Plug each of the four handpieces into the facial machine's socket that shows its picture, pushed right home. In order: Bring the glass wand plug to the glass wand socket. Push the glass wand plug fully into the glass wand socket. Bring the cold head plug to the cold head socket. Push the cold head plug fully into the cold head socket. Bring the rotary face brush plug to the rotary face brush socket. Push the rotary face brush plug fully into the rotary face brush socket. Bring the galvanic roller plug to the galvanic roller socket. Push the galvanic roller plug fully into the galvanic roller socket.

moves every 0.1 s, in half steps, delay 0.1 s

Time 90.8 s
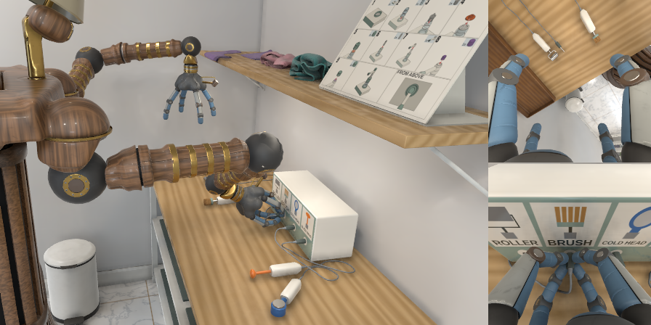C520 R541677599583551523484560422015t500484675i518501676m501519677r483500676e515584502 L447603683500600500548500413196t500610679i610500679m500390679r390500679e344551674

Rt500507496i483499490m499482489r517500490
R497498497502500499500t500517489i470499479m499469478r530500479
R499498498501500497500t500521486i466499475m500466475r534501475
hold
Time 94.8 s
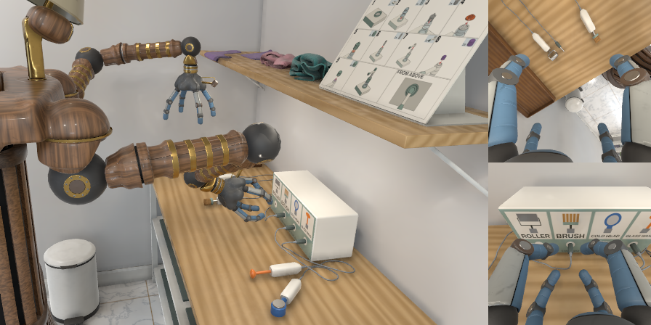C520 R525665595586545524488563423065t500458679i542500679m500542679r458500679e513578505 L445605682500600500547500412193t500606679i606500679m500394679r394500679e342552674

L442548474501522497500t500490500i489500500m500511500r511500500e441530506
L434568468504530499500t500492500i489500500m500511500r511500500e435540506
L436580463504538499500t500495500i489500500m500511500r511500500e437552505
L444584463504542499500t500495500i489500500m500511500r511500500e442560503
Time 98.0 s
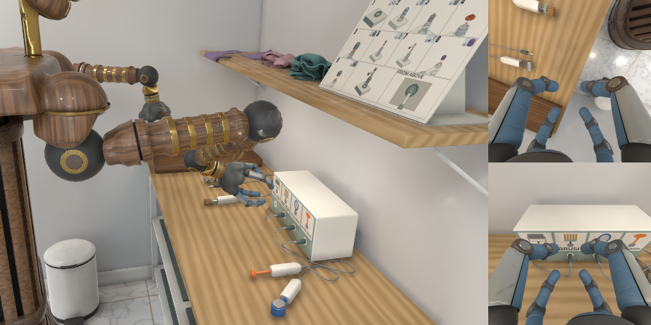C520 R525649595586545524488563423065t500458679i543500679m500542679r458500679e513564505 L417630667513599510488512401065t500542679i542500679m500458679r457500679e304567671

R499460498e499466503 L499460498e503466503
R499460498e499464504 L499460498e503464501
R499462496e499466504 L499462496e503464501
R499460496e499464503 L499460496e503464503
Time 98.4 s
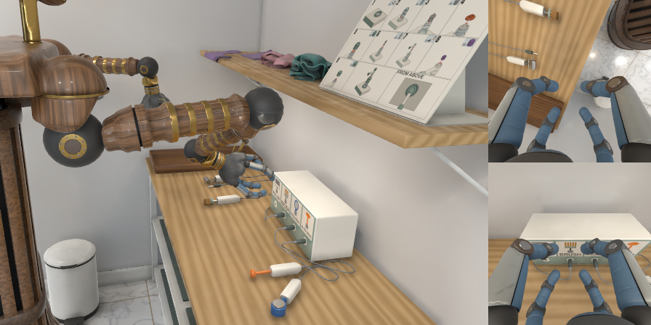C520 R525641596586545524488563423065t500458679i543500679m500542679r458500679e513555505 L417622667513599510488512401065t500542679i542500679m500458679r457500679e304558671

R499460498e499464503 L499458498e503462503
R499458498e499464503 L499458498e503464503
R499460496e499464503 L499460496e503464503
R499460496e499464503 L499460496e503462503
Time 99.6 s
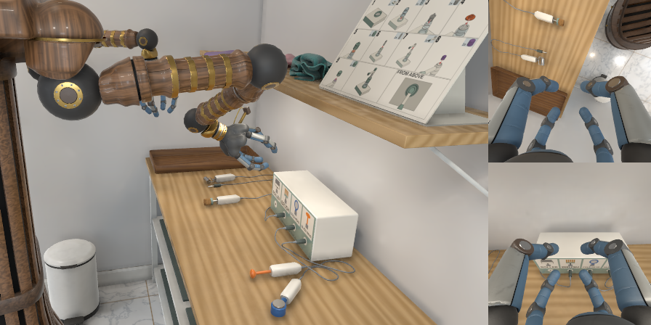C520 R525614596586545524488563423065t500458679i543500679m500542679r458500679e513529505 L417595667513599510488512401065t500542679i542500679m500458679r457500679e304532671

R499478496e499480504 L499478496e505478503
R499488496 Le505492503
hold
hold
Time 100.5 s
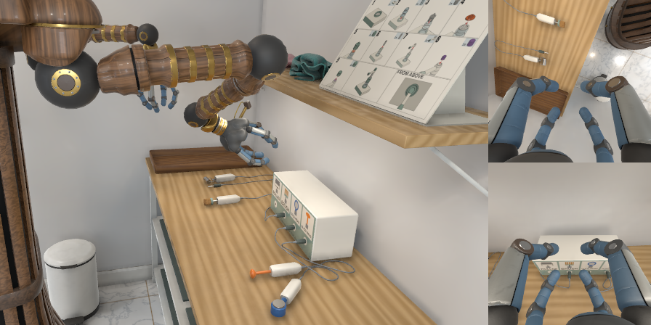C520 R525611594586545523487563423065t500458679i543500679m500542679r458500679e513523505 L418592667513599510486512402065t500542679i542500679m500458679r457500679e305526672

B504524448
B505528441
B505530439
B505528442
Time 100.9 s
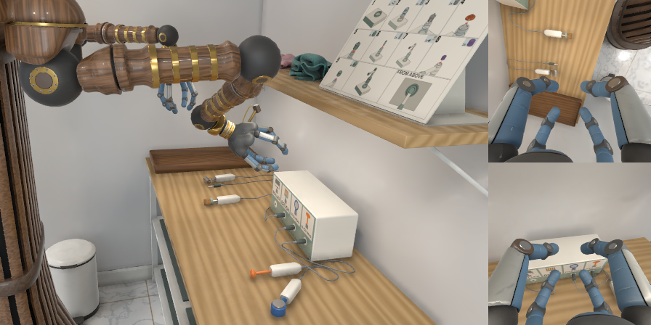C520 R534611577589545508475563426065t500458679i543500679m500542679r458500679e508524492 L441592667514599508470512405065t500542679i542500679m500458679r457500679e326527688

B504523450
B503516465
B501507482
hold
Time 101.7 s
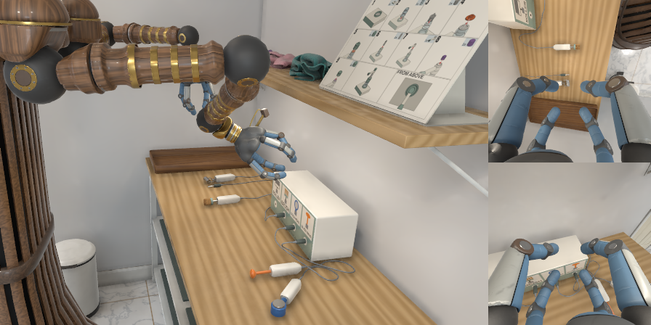C520 R539611561589545496465563431065t500458679i543500679m500542679r458500679e500523479 L458591663515599506458512410065t500542679i542500679m500458679r457500679e352526702

hold
hold
hold
L491526492500508500500
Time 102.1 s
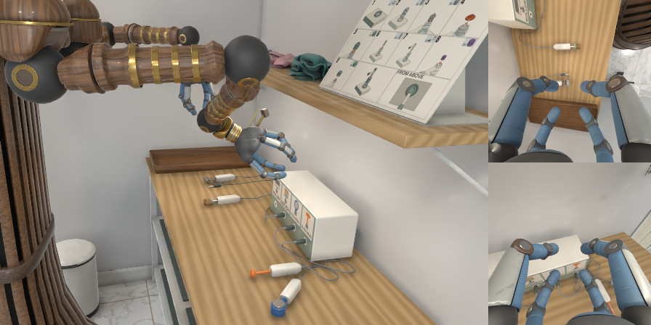C520 R539611562589545496465563430065t500458679i543500679m500542679r458500679e500523480 L458592664515599506458512410065t500542679i542500679m500458679r457500679e352526702

L485558492500516500500
L478588496500526500500e481558500
L475608499500534500500e474564496
L477616501501542502500e482564495
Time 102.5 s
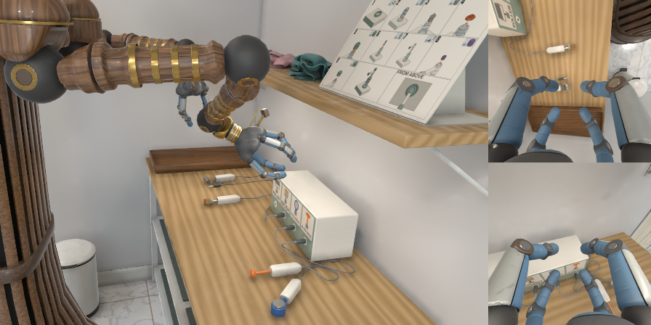C520 R539611562589545496465563430065t500458679i543500679m500542679r458500679e500523479 L455607663515599503445511418065t500542679i542500679m500458679r457500679e349534702

L485614505501548504500e494558495
L497602509500552508500e515544500
L506590513499552511500e539528503
L514576517496552514500
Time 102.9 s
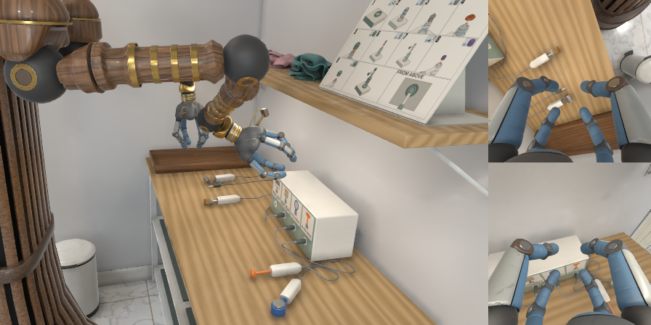C520 R539611562589545496465563430065t500458679i543500679m500542679r458500679e500523479 L453632665511599497418507444065t500542679i542500679m500458679r457500679e347546701

L519566519493552517500
R497498499 L525556521489552518500
L532546523486550521500
L537538526482546524500
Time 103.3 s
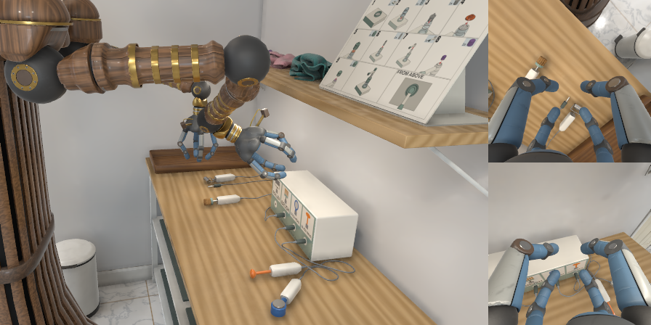C520 R539611562589545496465563430065t500458679i543500679m500542679r458500679e500523479 L458647669495599488402492481065t500542679i542500679m500458679r457500679e360551702

L540534527481544527500
L542532529480542529500
L544530528480540529500
L542530529484540528500
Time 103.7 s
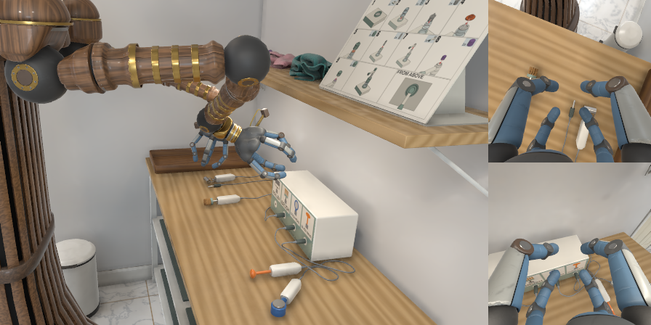C520 R539611562589545496465563430065t500458679i543500679m500542679r458500679e500523480 L466655676468592478406471517065t500542679i542500679m500458679r457500679e386555699

L539530530485538528500
L534528529489536524500
L530528528491532519500
L525524526496526514500
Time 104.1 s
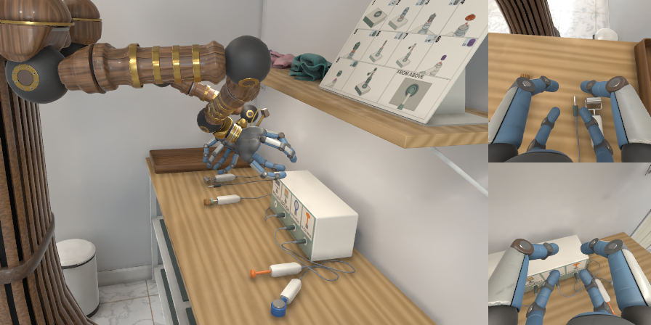C520 R539611562589545496465563430065t500458679i543500679m500542679r458500679e500523480 L474661683445581479422458546065t500542679i542500679m500458679r457500679e414562688

L516520518499522509500
L505510511501514504500
L499502504
hold
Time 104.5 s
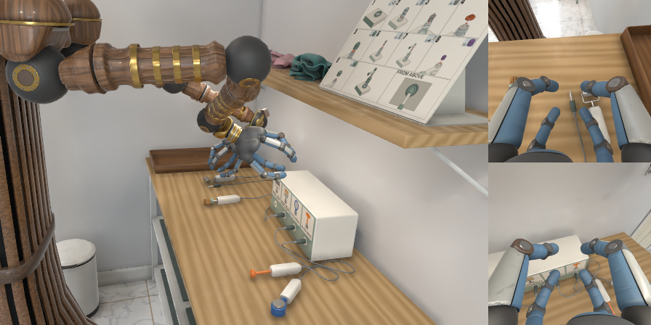C520 R539611562589545496465563430065t500458679i543500679m500542679r458500679e500523480 L477665687437576484431455556065t500542679i542500679m500458679r457500679e428567679

hold
L499520503t500499500i499500500m500501500r501500500e523512480
L498542507t500493500i493500500m500507500r507500500
L498554507t500492500i492500500m500508500r508500500
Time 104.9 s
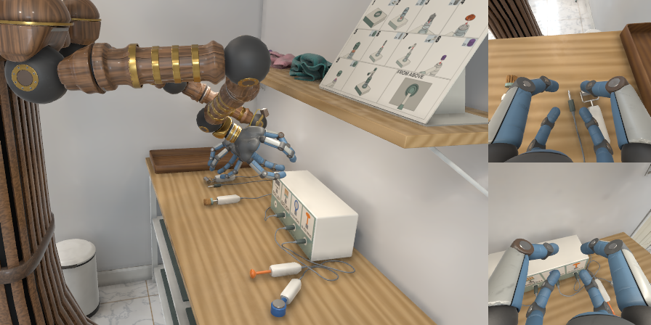C520 R539611562589545496465563430065t500458679i543500679m500542679r458500679e500523480 L477669688438577485431455556064t500542679i542500679m500458679r458500679e429567678

L499556504502500499500t500497499i495500498m500506498r506500498
L496550501t500499500i498500500m500502500r502500500
L497538499t500496500i496500500m500504500r505500500
L497524499t500497499i497500499m500503499r503500499
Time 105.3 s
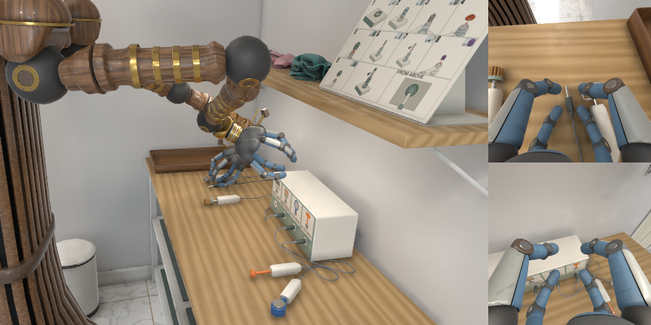C520 R539611562589545496465563430065t500458679i543500679m500542679r458500679e500523480 L477681689437576485431454556052t500536678i536500678m500465678r465500678e433576671

L497514497t500494498i492500497m500509497r508500497
L497508497t500492497i488500496m499511496r511500496
Li490500497
hold
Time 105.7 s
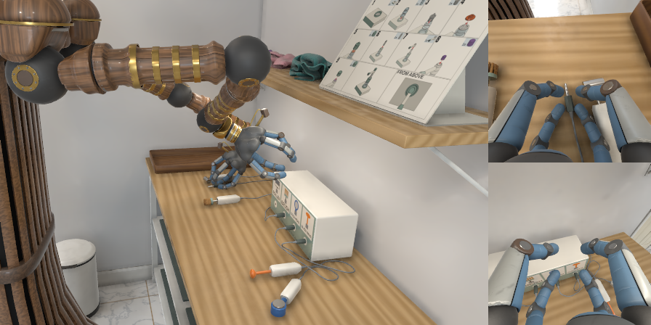C520 R539611562589545496465563430065t500458679i543500679m500542679r458500679e500523480 L478684689438577485431454556033t500528676i526500675m501475675r475501675e435579667

Lt500497499i496500499m500504499r504499499
Lt500506503i508500504m499491504r491499504
Lm499489505r490499505
L496494495m499488505r488499505
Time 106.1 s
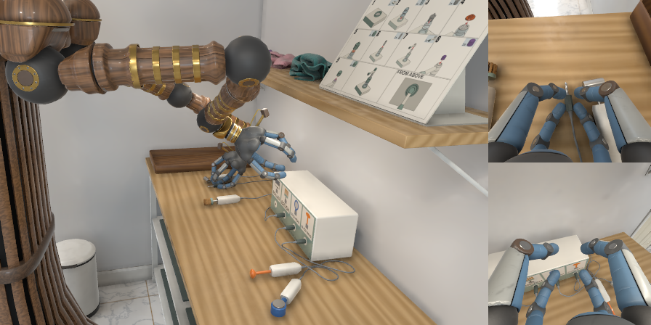C520 R539611562589545496465563430065t500458679i543500679m500542679r458500679e500523480 L478684689438577485431454556033t500528677i525500676m501475676r475501676e435579667

L496496493m498489505r489498505
Li502500501m498490505r490498504
Lm498490504r491498503
Lr491498503
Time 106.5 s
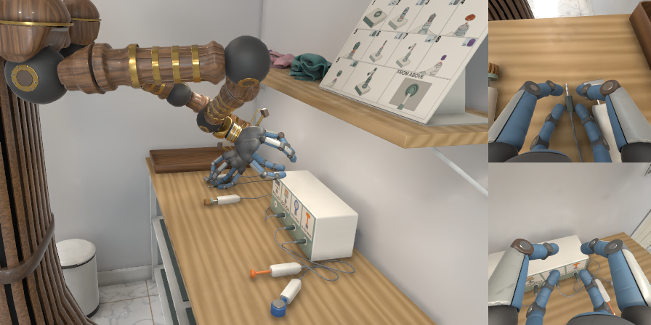C520 R539611562589545496465563430065t500458679i543500679m500542679r458500679e500523480 L478683689438577485431454556041t500532679i531500679m501471678r470501679e435578668

Lm498490503r491498503
Lt500495500i494500500m499503501r503499501
L497504497t500489501i489500500m499510501r510499501
Lt500489500i487500499m499511500r512499500
L494504495t500488500i488500500m499511500r512499500
L494502495t500499498i497500497m499503497r503498497
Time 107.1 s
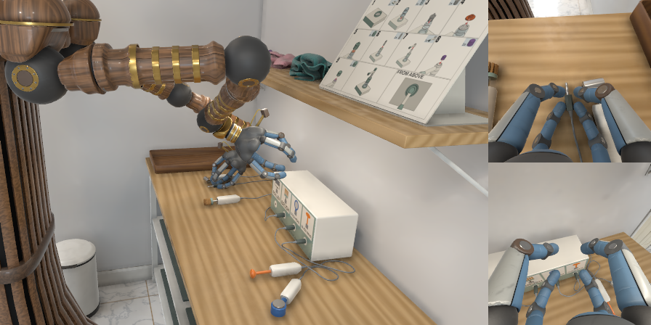C520 R539611562589545496465563430065t500458679i543500679m500542679r458500679e500524480 L478684689438577485431454556025t500522679i523500679m501478680r477502680e435579667

L494502495t500499497i496500496m497506495r505497495
Lr505497494
Li498500498
Lr505497497
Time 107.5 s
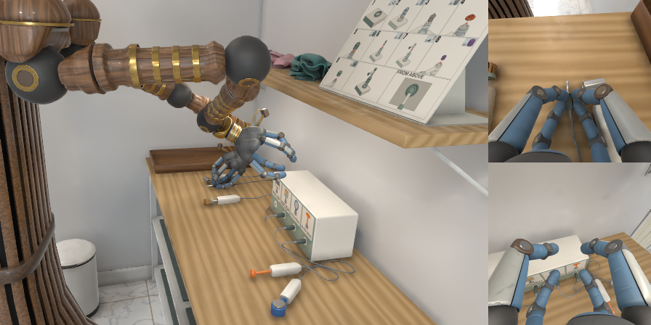C520 R539611562589545496465563430065t500458679i543500679m500542679r458500679e500523480 L478685689438577485431454556019t500519676i516500676m503481677r480503677e435579667

hold
L496492495
L496486495
L497476497
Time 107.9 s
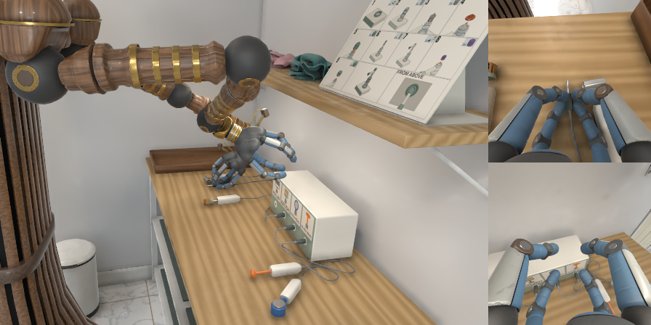C520 R539611562589545496465563430065t500458679i543500679m500542679r458500679e500523480 L478684689438577485431454556018t500518676i515500675m503481677r480503677e435579667

L497466497e502480508
L497456497
L497446497
L497454497
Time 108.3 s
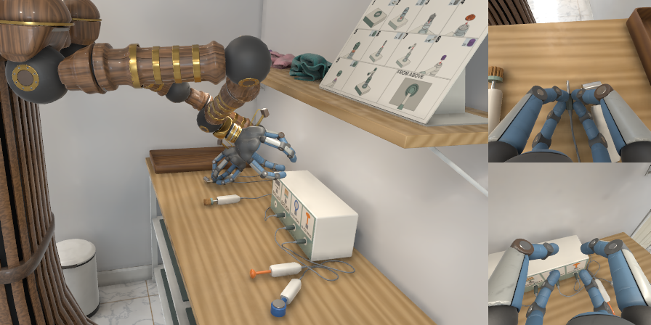C520 R539611562589545496465563430065t500458679i543500679m500542679r458500679e500523480 L478678689438577486431454556018t500518676i515500675m503481677r480503677e432574672

hold
L497494497
hold
hold
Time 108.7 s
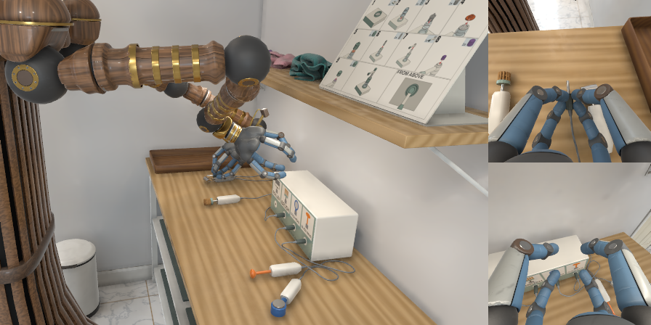C520 R539611562589545496465563430065t500458679i543500679m500542679r458500679e500523480 L477672689438577486431454556018t500518676i515500675m503481677r480503677e430570675

hold
hold
L497498499
hold
hold
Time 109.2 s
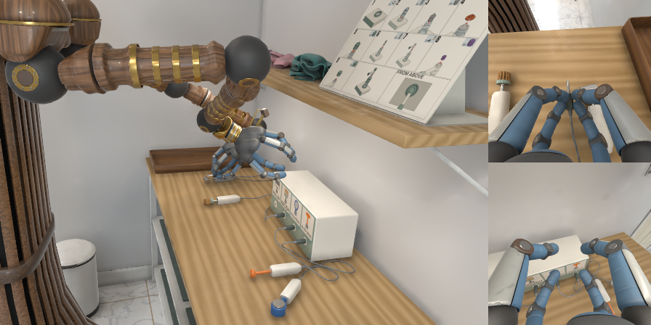C520 R539611562589545496465563430065t500458679i543500679m500542679r458500679e500523480 L477673689438577485431454556018t500518676i515500675m503481677r480503677e431571675

L497498497
hold
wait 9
L500492494499512498500
L503486491501526497500
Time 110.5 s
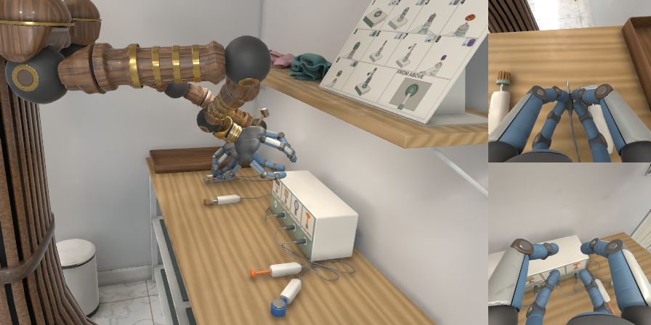C520 R539611562589545496465563430065t500458679i543500679m500542679r458500679e500523480 L477673689438577486431454557018t500518676i515500675m503481677r480503677e431571675

L507480487501536496500e509474503
L508476485501544496500
L509476482500548494500
L511478480500550494500
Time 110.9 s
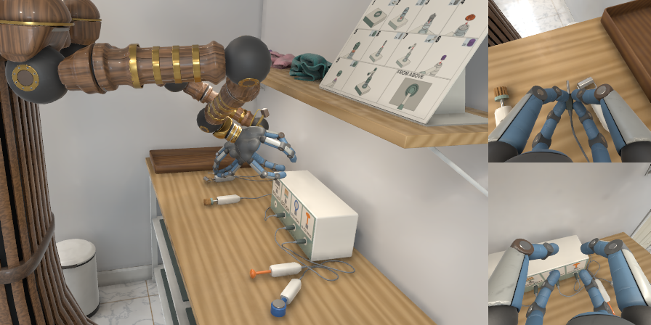C520 R539611562589545496465563430065t500458679i543500679m500542679r458500679e500523480 L479669687439579505450456575018t500518676i515500675m503481677r480503677e430565678

L511478482498550494500e504466505
L511478480498548494500e502464506
L512480479498548492500e499468509
L512482477496548493500e495472510
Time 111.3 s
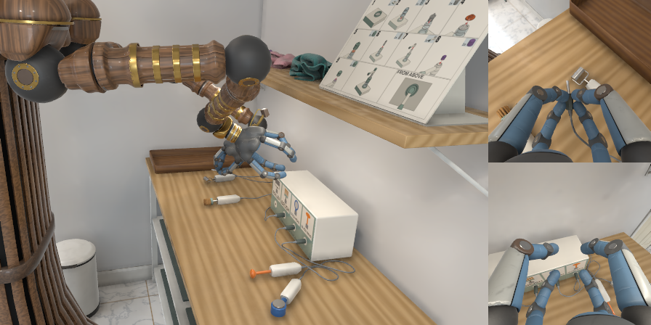C520 R539611562589545496465563430065t500458679i543500679m500542679r458500679e500523480 L483665684449582526479459589018t500518676i515500675m503481677r480503677e429556681

L513480475496548493500e498472507
L515482474496548493500e494472508
L515484472494548494500e492474509
L516486472494548494500e494478506
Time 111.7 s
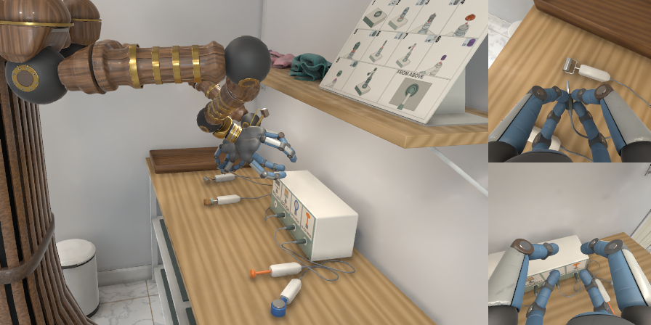C520 R539611562589545496465563430065t500458679i543500679m500542679r458500679e500523480 L487662680466585540512462592018t500518676i515500675m503481677r480503677e426549684

L518486469494550494500e492478507
L519488467492550494500e492480507
L519490467492548494500e492480507
L521490466494548494500e492478507
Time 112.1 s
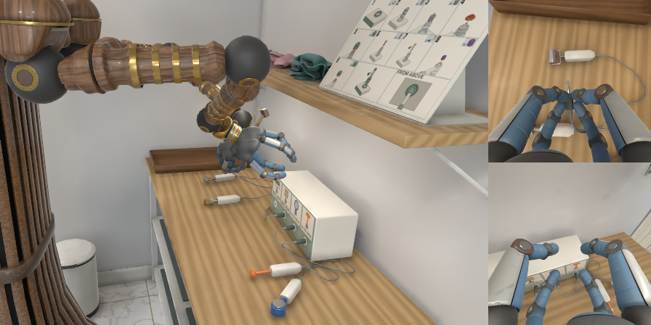C520 R539611562589545496465563430065t500458679i543500679m500542679r458500679e500523480 L492659673486589544544466583018t500518676i515500675m503481677r480503677e424543686

L520492464494550494500
L522492462494550495500
L524492461495550497500
L523498459497552497500
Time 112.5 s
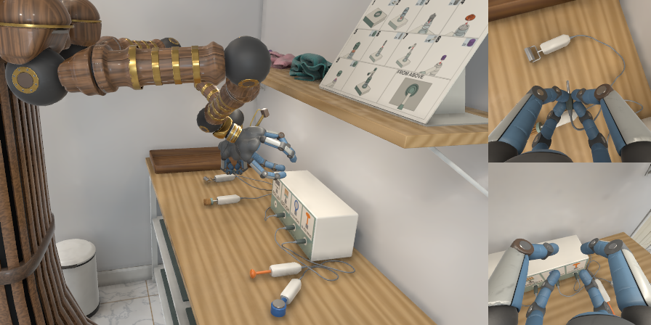C520 R539611562589545496465563430065t500458679i543500679m500542679r458500679e500524479 L498658666506591542571467562018t500518676i515500675m503481677r480503677e422538688

L523500459498552494500
L522504457498550494500e504490499
L523508453498550494500
L524514449498552494500
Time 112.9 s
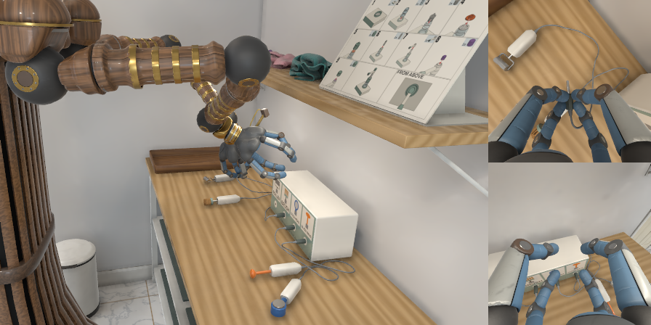C520 R539611562589545496465563430065t500458679i543500679m500542679r458500679e500523480 L504659656524591534589465530018t500518676i515500675m503481677r480503677e422535688

L525520444500550494500
L526522442501550491500
L529526437503550489500
L530528434505550488500
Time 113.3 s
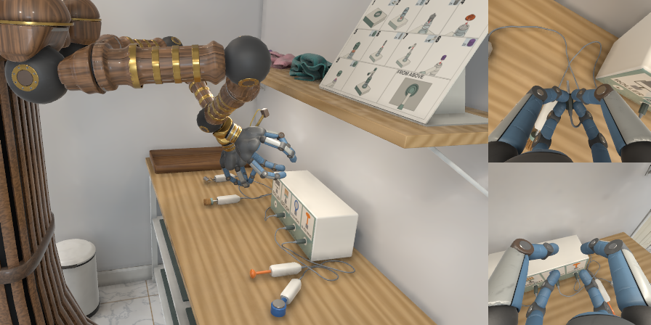C520 R539611562589545496465563430065t500458679i543500679m500542679r458500679e500523480 L511664644540589523592461494018t500518676i515500675m503481677r480503677e424537686

L531532430504548486500
L530534428506546486500
L528530435506542486500
L524524442504534486500
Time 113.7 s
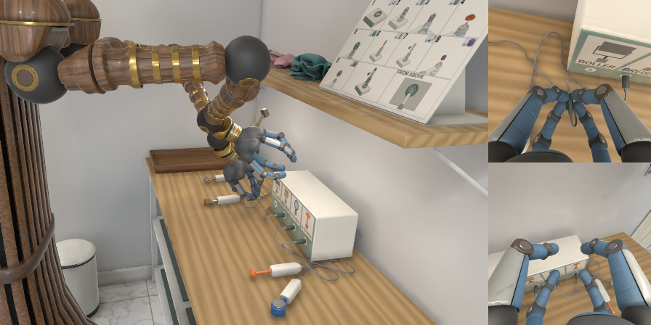C520 R539611562589545496465563430065t500458679i543500679m500542679r458500679e500523480 L518671628554584509579454460018t500518676i515500675m503481677r480503677e428544683

L518518457502524487500
L511512469501516489500
L505506484500508494500
L500500494501504497500
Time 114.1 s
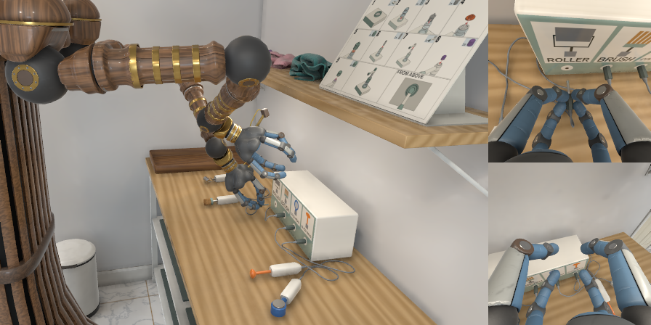C520 R539611562589545496465563430065t500458679i543500679m500542679r458500679e500523480 L522675620561579501567449447018t500518676i515500675m503481677r480503677e430551681

hold
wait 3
L499498498
L500498500
hold
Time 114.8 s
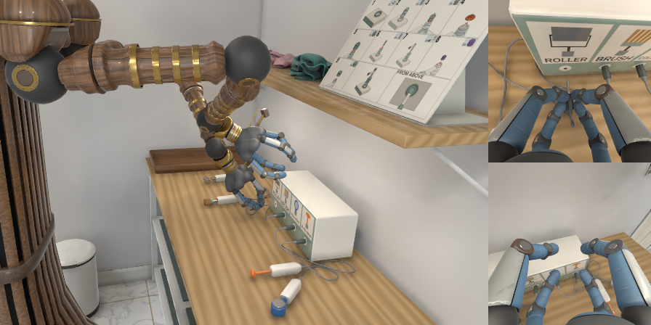C520 R539611562589545496465563430065t500458679i543500679m500542679r458500679e500523480 L523675620562579501566449446018t500518676i515500675m503481677r480503677e430552681

hold
hold
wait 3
L518498503501498502500
L534496508501496504500
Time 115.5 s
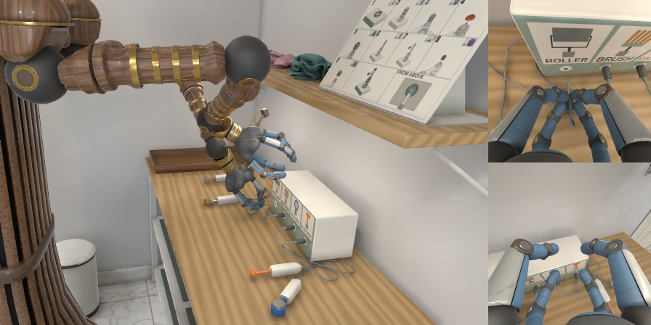C520 R539611562589545496465563430065t500458679i543500679m500542679r458500679e500523480 L523675620562579501567449446018t500518676i515500675m503481677r480503677e430552681

L531496507503496501500
L518496505
L509498503
L509496503
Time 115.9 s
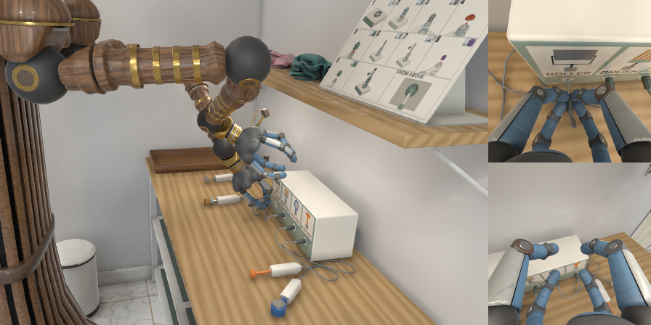C520 R539611562589545496465563430065t500458679i543500679m500542679r458500679e500523480 L529675622561579503568450447018t500518676i515500675m503481677r480503677e434550678

L509498501
L508498500
hold
hold
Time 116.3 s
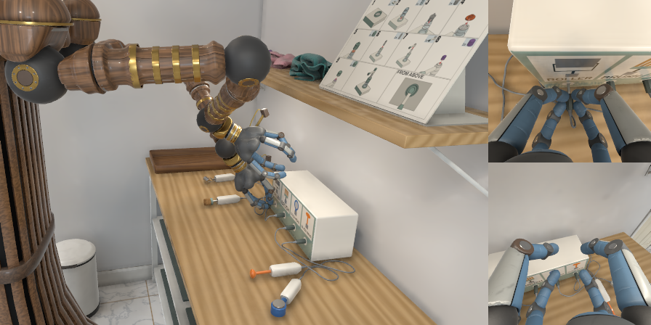C520 R539611562589545496465563430065t500458679i543500679m500542679r458500679e500523480 L531675622561579503568450447018t500518676i515500675m503481677r480503677e435550677

L499498498
hold
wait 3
L494504495507496489500
L492510494514494479500t500501501i502500501m497503499r503497499e479576500
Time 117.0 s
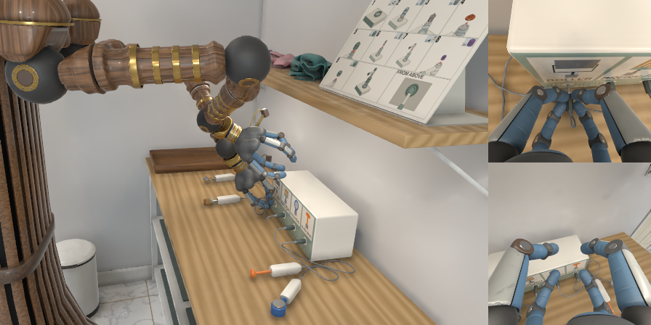C520 R539611562589545496465563430065t500458679i543500679m500542679r458500679e500523480 L532675622561579503568450447018t500518676i515500675m503481677r480503677e436549677

L492512494517492474500t500502501i503500502m497502499r502497500e476586497
L492510494517490474500t500503501i504500502m497501500r501496500e480584489
L492510494514492479500m497500500r500496500e485574486
L492510494511494482500t500502501i503500501m497499500r500496500e491558484
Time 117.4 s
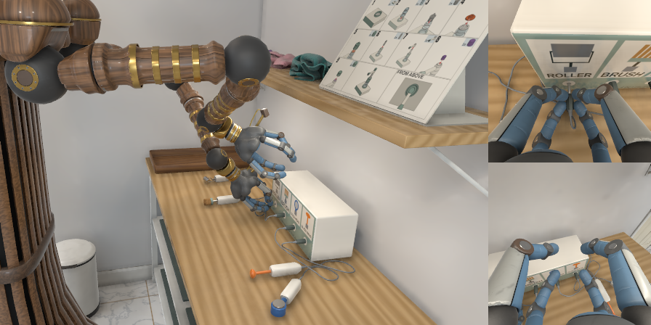C520 R539611562589545496465563430065t500458679i543500679m500542679r458500679e500523480 L531677622573567515562445445020t500520677i518500676m503481677r480504677e431565677

L494506495508494485500m497499500r500497500
L494502495505496490500
L495496497505498488500
L497490499506500486500
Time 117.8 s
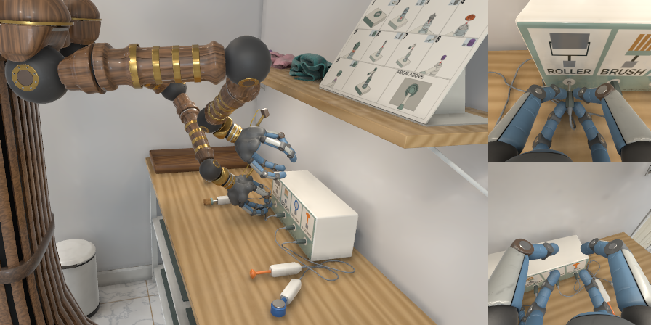C520 R539611562589545496465563430065t500458679i543500679m500542679r458500679e500523480 L530678622578558522559442444023t500522678i520500677m501480677r479500677e429574675

L497492499505500490500
hold
hold
hold
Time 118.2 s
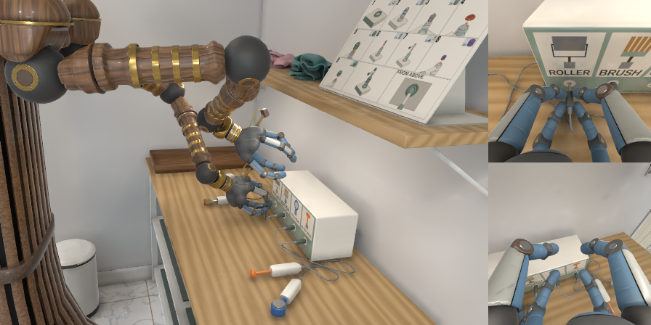C520 R539611562589545496465563430065t500458679i543500679m500542679r458500679e500523480 L530677622582552524555440442023t500522678i520500677m500480677r479500677e427577675

hold
hold
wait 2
Lr500500501
L499498498501500497500t500494497i491500496m500509496r509500496
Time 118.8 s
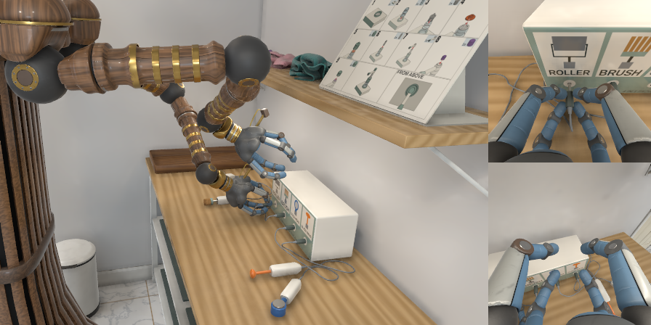C520 R539611562589545496465563430065t500458679i543500679m500542679r458500679e500523480 L530677622582552524555440442023t500522678i520500677m500480677r479500677e427577675

L499498498500500494500t500484491i478500487m500523486r523500486
L499498498500500494500t500476485i467500476m500534476r534500475
L500498500502500493500t500478485i467500475m499532476r533499475
L497500499503500495500
